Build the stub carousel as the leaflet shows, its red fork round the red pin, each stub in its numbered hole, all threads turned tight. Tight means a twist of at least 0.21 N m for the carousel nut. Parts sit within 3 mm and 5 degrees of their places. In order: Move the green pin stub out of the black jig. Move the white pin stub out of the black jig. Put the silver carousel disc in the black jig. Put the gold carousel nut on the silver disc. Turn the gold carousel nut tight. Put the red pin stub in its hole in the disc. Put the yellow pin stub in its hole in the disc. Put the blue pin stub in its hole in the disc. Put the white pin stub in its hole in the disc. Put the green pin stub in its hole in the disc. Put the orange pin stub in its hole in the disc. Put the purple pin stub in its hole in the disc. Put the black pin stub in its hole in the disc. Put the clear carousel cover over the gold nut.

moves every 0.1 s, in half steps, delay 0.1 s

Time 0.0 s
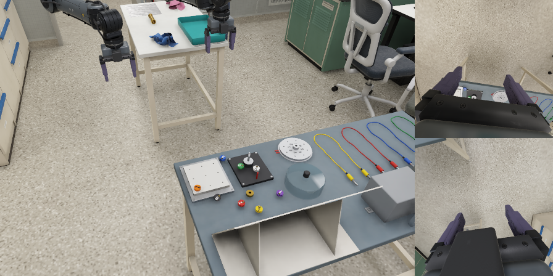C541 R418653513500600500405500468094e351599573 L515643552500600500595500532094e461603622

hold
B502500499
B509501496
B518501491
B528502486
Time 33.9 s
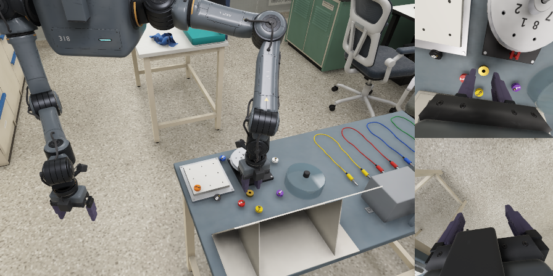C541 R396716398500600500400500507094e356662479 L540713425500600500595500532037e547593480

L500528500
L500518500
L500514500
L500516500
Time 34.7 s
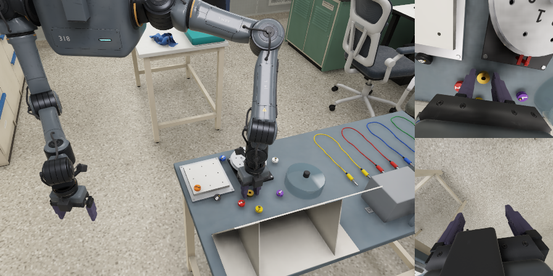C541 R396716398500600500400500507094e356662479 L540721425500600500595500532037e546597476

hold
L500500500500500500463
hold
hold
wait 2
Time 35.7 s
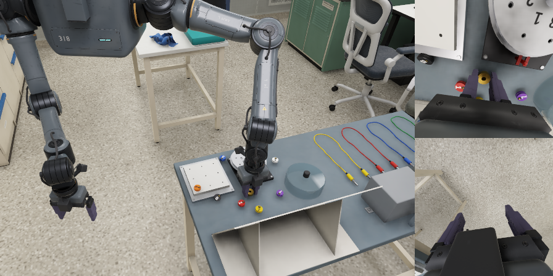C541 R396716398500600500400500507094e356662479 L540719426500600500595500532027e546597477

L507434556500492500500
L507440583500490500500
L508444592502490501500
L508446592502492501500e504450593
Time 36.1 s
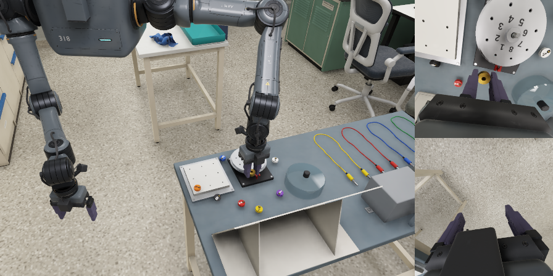C541 R396716398500600500400500507094e356662479 L541705440501600500593499537027e550586491

L508446589499492502500
L505466573499492502500
L505498549502494501500
L502514523
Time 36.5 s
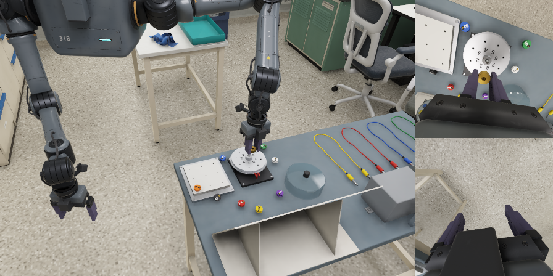C541 R396716398500600500400500507094e356662479 L543696457500600499590500543027e549575510

hold
hold
L500500500
hold
L500500500
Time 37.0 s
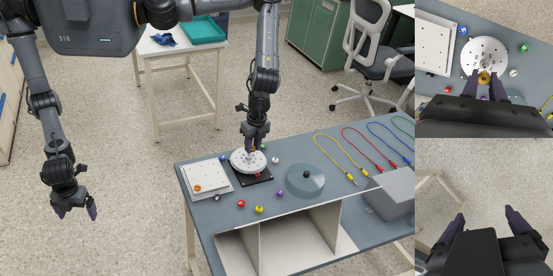C541 R396716398500600500400500507094e356662479 L543698459500600500590500543027e549575511

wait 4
L495514509
L490528518
L493528515
L498522506
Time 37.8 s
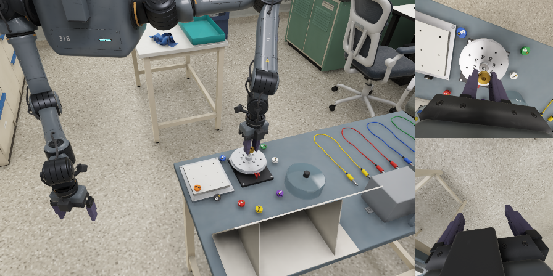C541 R396716398500600500400500507094e356662479 L542701461500600500590500543027e549575510

L500518500
L501520498
L501518498500500497500
L500508500
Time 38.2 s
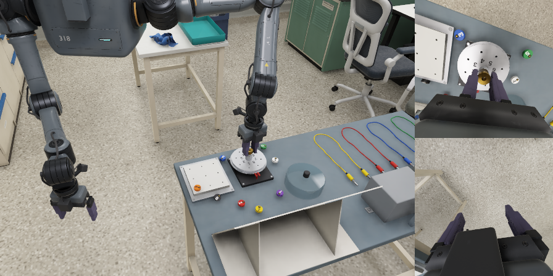C541 R396716398500600500400500507094e356662479 L542705461500600500590500543027e550577508

hold
hold
L500500500500542500500
L499500502500584500500
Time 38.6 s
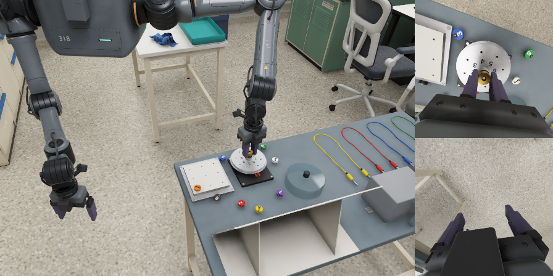C541 R396716398500600500400500507094e356662479 L542706461501600500590499543027e550577507

L499500502500598500500e500500500
L499500502500600500500
L499500502500600500500
L499500502503600500500
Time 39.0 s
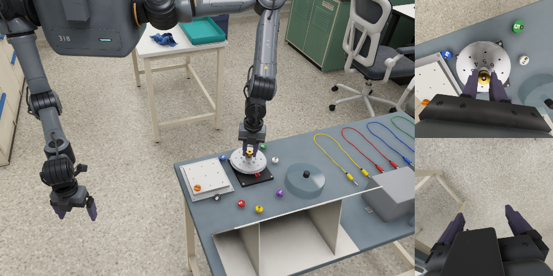C541 R396716398500600500400500507094e356662479 L542706461501600499597499475027e550577506

L496500502503600500500
L496500502500600500500
L497500503499602502500e499498504
L497500503502602501500
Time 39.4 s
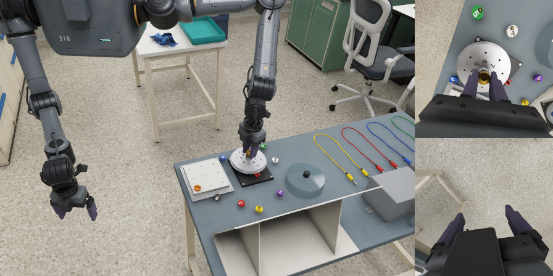C541 R397716398500600500400500507094e356662479 L542706461501600500552499415027e550575505

L496500505503600500500
L496500505502600501500
L496502505502600501500
L496502505502600501500
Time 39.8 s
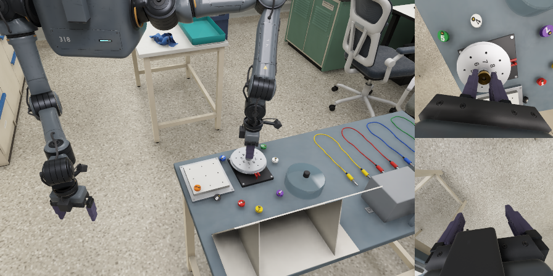C541 R396716398500600500400500507094e356663479 L542706461501600499477500403027e550575504

L498502506502600501500
L498500506503600500500e500502500
L498500506503600500500
L499502507502600501500
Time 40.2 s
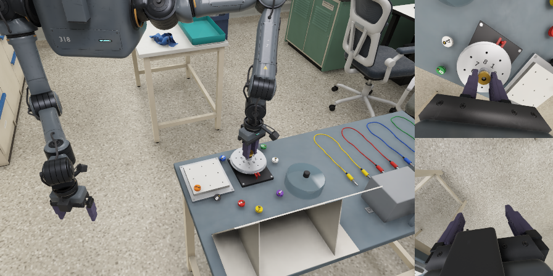C541 R396716398500600500400500507094e356662479 L542706461501600499416500446027e550574503

L499502507502600501500
L499500507503600500500
L500500506501600498500
L500502506501600498500
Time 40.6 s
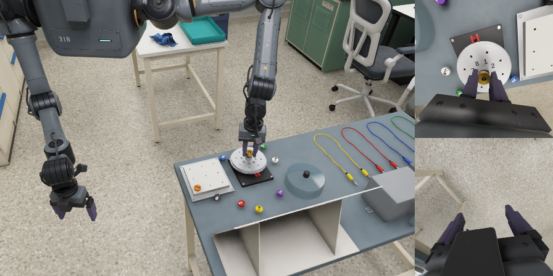C541 R396716398500600500400500507094e356662479 L542706461500600499402501520027e550573502

L500502506503600500500e501502498
L502502504503600500500
L500500506501600498500
L502500504503594500510
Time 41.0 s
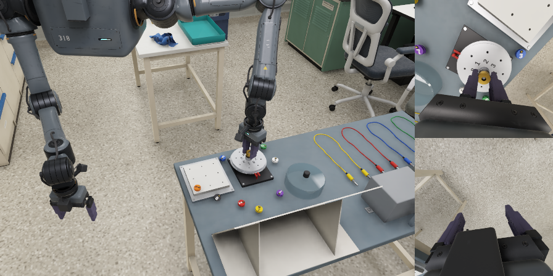C541 R396716398500600500400500507094e356661479 L542706461500600499444501583027e550573502

L502500504503558500500
L502500504500520500500
hold
L500500500
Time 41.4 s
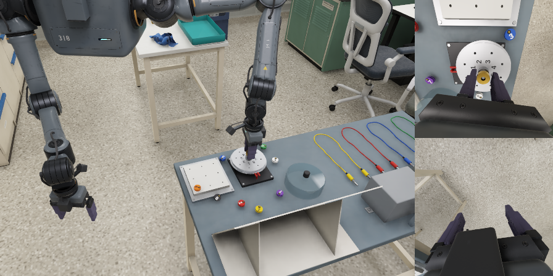C541 R396716398500600500400500507094e356662479 L542706462500600500486500599037e550572501

hold
hold
hold
L498500499500454500500
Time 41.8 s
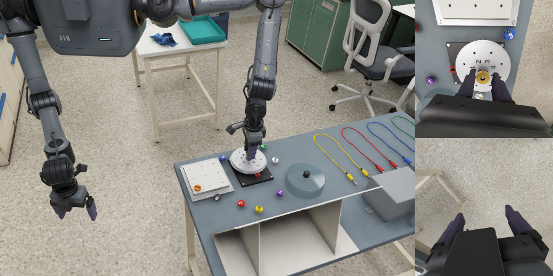C541 R396716398500600500400500507094e356662479 L542706462500600500486500599037e550572501

L498500499500408500500
L497500500500394500500e501506508
L497500500500394500500
L498500499500394500500
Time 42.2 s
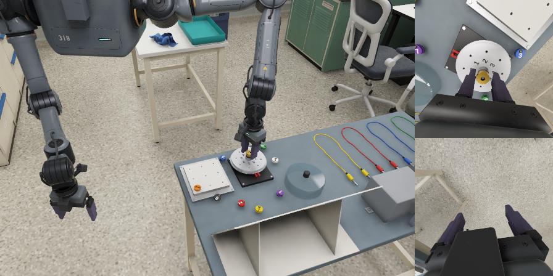C541 R396716398500600500400500507094e356662479 L542706462500600500429500570037e550573502

L498500499500394500500
L500498497500394500500
L500500497500392500500
L500500497498392499500e501506508
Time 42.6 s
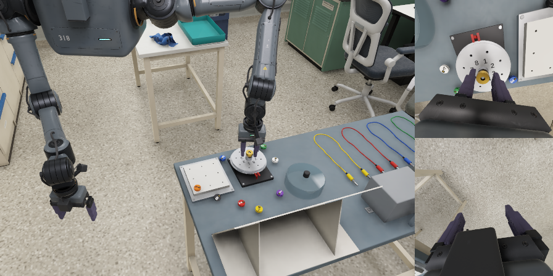C541 R396716398500600500400500507094e356661479 L541706461500600500400500496037e550574502

L498500499498394499500
L500500500500394500500
L501500498500394500500
L501500498499394502500
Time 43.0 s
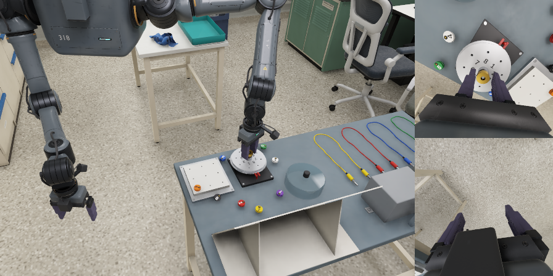C541 R396716398500600500400500507094e356661479 L541706461501600500435500424037e550575503

L501500498499392502500
L503500500500392500500e499508510
L503500500500394500500
L500498500500394500500
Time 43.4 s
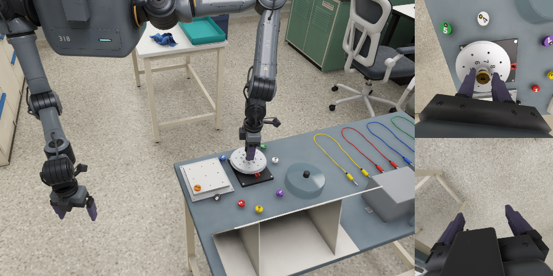C541 R396716398500600500400500507094e356662479 L542706461500600500512500401037e550576504

L500498500500394500500
L500500500500394500500
L502500501500394500500
L502500501500392500500
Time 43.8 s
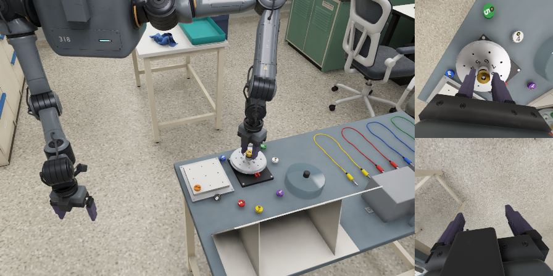C541 R396716398500600500400500507094e356663479 L542706461501600500580499441037e550576505

L500500500500392500500e501506508
L500500500499394502500
L499500502499394502500
L499500502500394500500
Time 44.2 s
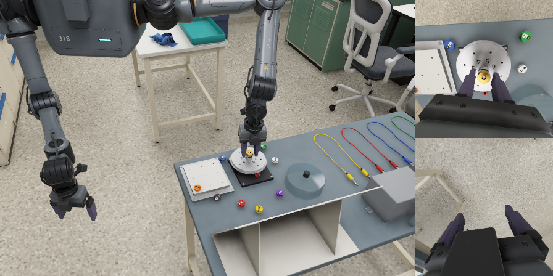C541 R396716398500600500400500507094e356662479 L542706461500600500598500519037e550577506

L500500500500394500500
L500500500500394500500e500508506
L500500500500400500463
L498500499500438500500
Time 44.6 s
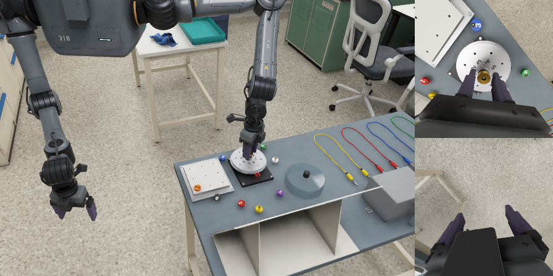C541 R396716398500600500400500507094e356662479 L542706461500600500554500584037e550578507

L499500502500480500500
hold
hold
hold
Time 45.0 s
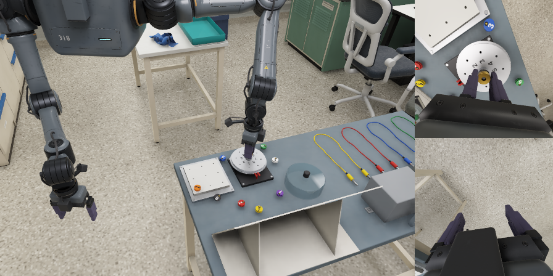C541 R396716398500600500400500507094e356661479 L542706461500600500538500593027e550578508

L501500498500508500500
L501500498500546500500
L501500498500586500500
L501500498500604500500e500500500
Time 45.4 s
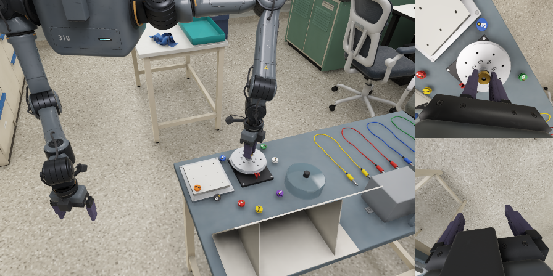C541 R396716398500600500400500507094e356661479 L542706461500600500559500580027e550578507

L500500497500606500500
L500500497500608500500
L500500497500608500500
L498500499500608500500
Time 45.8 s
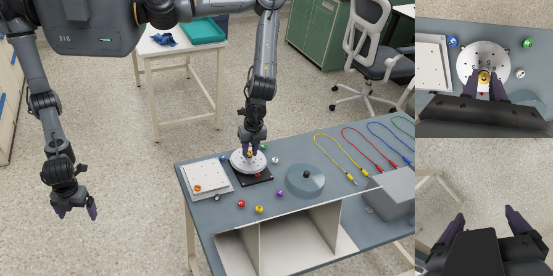C541 R396716398500600500400500507094e356662479 L542706461500600500599500511027e550577507

L498500499500608500500
L498500499500608500500
L498500499500608500500e500502500
L498500499501608498500
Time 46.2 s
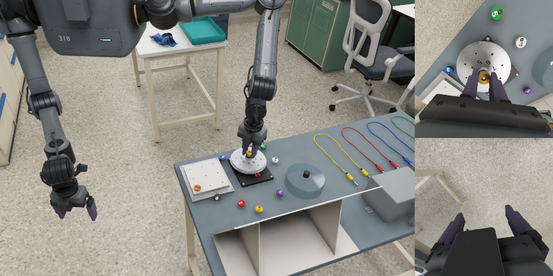C541 R396716398500600500400500507094e356662479 L542706461500600500575500434027e550576505

L498500499500606500500
L498500499500608500500
L498500499500608500500
L498500499500608500500
